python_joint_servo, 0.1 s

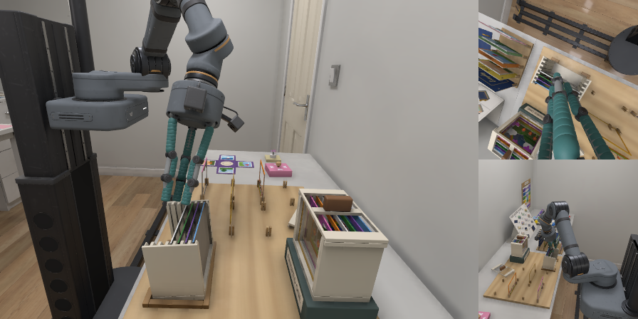R joints -24 82 44 90 -48 41 75, 378 -413 179, -16 -42 -90, -91 41 -3, 25. Torso joints 820. Base. Camera 472 -834 398, 3 94 -33, 100 -2 4
arm.servo_j([-0.419, 1.432, 0.766, 1.570, -0.839, 0.717, 1.303])
arm.gripper.move(0.025)
torso.move(0.820)
base.move(0.000, 0.000, 0.000)

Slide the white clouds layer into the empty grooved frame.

arm.servo_j([-0.408, 1.476, 0.693, 1.628, -0.675, 0.673, 1.272])
arm.gripper.move(0.038)
